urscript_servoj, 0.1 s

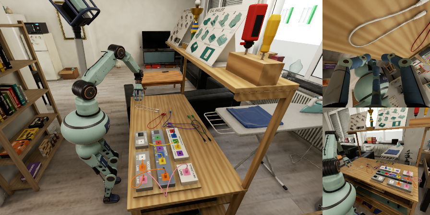R joints -48 48 88 -19 69 145, 342 302 914, -10 -49 -86, 13 -87 48, 30, tips 0 -23 147, 19 11 147, -20 11 146. Torso joints 315. Base. Camera 353 -1025 1580, 14 85 -50, 99 -16 0
servoj([-0.8452, 0.8401, 1.5400, -0.3338, 1.2026, 2.5285])
rq_move(202)
set_thumb([0.000, -0.023, 0.147])
set_index([0.019, 0.011, 0.147])
set_middle([-0.020, 0.011, 0.146])
set_torso([0.315])
set_base([0.000, 0.000, 0.0000])

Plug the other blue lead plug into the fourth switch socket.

servoj([-0.7232, 0.8027, 1.5348, -0.2143, 1.1695, 2.2090])
rq_move(201)
set_thumb([0.000, -0.024, 0.147])
set_index([0.019, 0.012, 0.147])
set_middle([-0.019, 0.012, 0.146])
set_base([0.000, 0.000, 0.0001])
